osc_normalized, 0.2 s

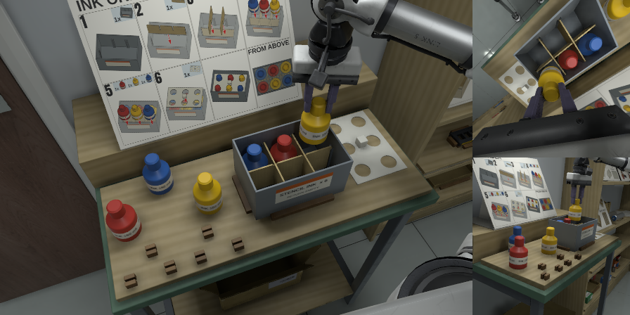R 682 -30 195, 0 0 -100, 30 95 0, 29. Camera 199 205 716, 60 -9 -79, -20 -98 -5

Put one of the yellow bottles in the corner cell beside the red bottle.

[0.000, 0.001, -0.107, 0.000, 0.000, 0.000, 0.99]
